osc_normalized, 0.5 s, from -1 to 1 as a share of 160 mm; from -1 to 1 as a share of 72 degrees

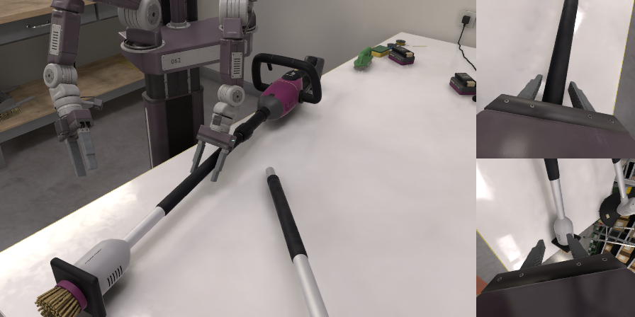R 458 -521 1036, 71 -6 -71, 67 37 64, 53. L 437 -169 884, 23 -51 -83, -86 -50 7, 64. Camera 1490 -708 1704, -71 45 -54, 53 85 1

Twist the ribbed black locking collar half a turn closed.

[0.000, 0.000, 0.000, 0.000, 0.000, 0.000, 0.03, 0.003, -0.003, -0.001, -0.003, -0.003, 0.000, 1.00]
